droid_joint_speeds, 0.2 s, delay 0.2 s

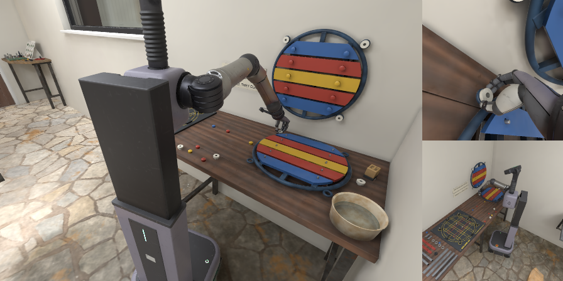R joints 104 9 -19 70 -26 -2 55, 599 -372 37, 0 0 -100, 79 -61 0, 26, tips 12 19 104, 20 58 105, 6 58 105, -9 36 47. Torso joints 834. Base. Camera -509 -429 594, 79 35 -51, 40 -92 0

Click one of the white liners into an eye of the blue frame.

[0.05, -0.01, 0.00, 0.05, 0.00, 0.00, -0.01, 0.53, 0.002, -0.009, 0.000, 0.000, 0.018, 0.000, 0.000, 0.013, 0.000, 0.000, -0.001, 0.017, 0.000, 0.000, 0.000, 0.00]
